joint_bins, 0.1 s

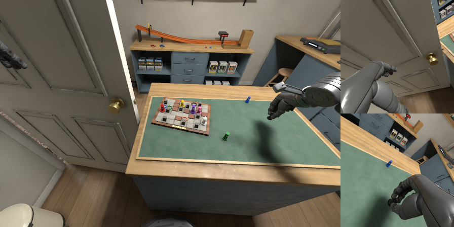R joints 84 91 -73 110 64 -70 51, 442 -509 950, 0 0 -100, 88 -47 0, 5, tips 15 36 124, 24 58 125, 6 55 125, -10 40 60, -21 40 55. L joints 119 65 -65 107 -92 104 -140, 426 322 1191, 0 0 -100, -100 0 0, 96, tips 15 12 123, 21 -106 124, 4 -106 125, -13 -107 122, -28 -104 102. Torso joints 239. Base. Camera 120 -12 1330, 71 -10 -70, -13 -99 1

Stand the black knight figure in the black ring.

128 118 130 127 128 126 125 0 128 128 128 128 128 128 128 128 128 128 128 127 128 128 127 128 128 128 128 128 128 128 255 128 128 128 128 128 128 128 128 128 128 128 128 128 128 128 128 128 128 128
